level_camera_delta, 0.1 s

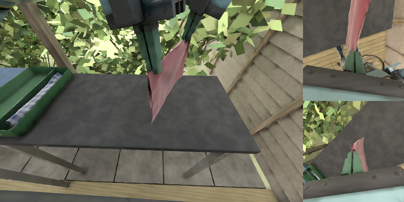R 105 119 363, -13 95 28, 85 25 -46, 2. L 6 118 194, 22 97 -13, 84 -25 -47, 2. Base. Head 3 49. Camera 1219, 0 75 66, 100 0 0

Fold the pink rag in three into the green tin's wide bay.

R500500500500500500498 L500500500500500500499 B500500500 E500500
